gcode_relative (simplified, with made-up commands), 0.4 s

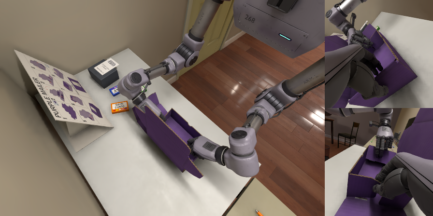R 401 -116 56, -32 33 -89, 17 94 29, 0, tips 15 40 124, 21 53 126, 5 54 125, -12 43 56, -28 40 50. L 393 90 59, 18 -14 -97, 0 99 -14, 36, tips 14 -19 125, 23 -71 126, 5 -69 126, -11 -40 66, -27 -38 60. Base. Camera 663 134 746, -38 -37 -85, -75 66 4

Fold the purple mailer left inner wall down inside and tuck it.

T2 G91 G1 X-0.2 Y3.1 Z-1.2 A1.4 B-1.7 C0.1 S3.3
T2 M100 (thumb) 1.7 -14.4 -4.6
T2 M100 (index) -1.4 11.0 -3.3
T2 M100 (middle) 0.0 9.2 -3.3
T2 M100 (ring) 0.0 0.0 -4.1
T2 M100 (little) 0.0 -0.1 -2.8
